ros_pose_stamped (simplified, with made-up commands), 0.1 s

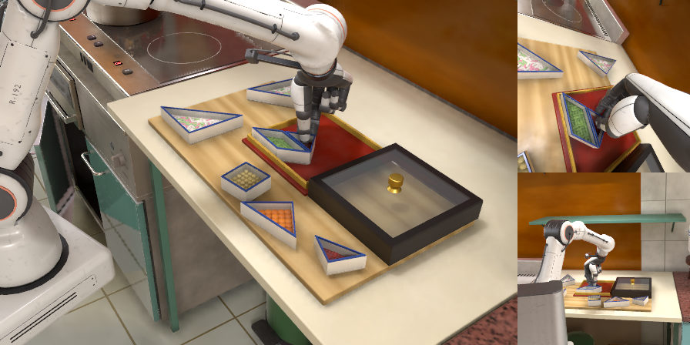R 601 -248 62, -5 -1 -100, 90 43 -5, 5, tips 21 53 176, 33 79 178, 9 79 177, -14 61 79, -31 60 72. Base. Camera -262 -807 709, 63 50 -59, 62 -78 1
pose: {position: {x: 0.6012, y: -0.2476, z: 0.0617}, orientation: {x: -0.533, y: -0.846, z: 0.018, w: 0.017}}
gripper: {position: 0.0052}
thumb: {thumb_x: 0.0212, thumb_y: 0.0526, thumb_z: 0.1758}
index: {index_x: 0.0330, index_y: 0.0790, index_z: 0.1780}
middle: {middle_x: 0.0089, middle_y: 0.0794, middle_z: 0.1774}
ring: {ring_x: -0.0142, ring_y: 0.0612, ring_z: 0.0793}
little: {little_x: -0.0314, little_y: 0.0599, little_z: 0.0721}
base: {forward: 0.0000, left: 0.0000, turn_left: 0.000}

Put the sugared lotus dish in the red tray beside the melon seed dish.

pose: {position: {x: 0.6014, y: -0.2476, z: 0.0722}, orientation: {x: -0.533, y: -0.846, z: 0.018, w: 0.017}}
gripper: {position: 0.0109}
thumb: {thumb_x: 0.0213, thumb_y: 0.0512, thumb_z: 0.1761}
index: {index_x: 0.0330, index_y: 0.0833, index_z: 0.1778}
middle: {middle_x: 0.0089, middle_y: 0.0828, middle_z: 0.1774}
ring: {ring_x: -0.0142, ring_y: 0.0582, ring_z: 0.0828}
little: {little_x: -0.0309, little_y: 0.0579, little_z: 0.0766}
base: {forward: -0.0003, left: -0.0001, turn_left: 0.000}
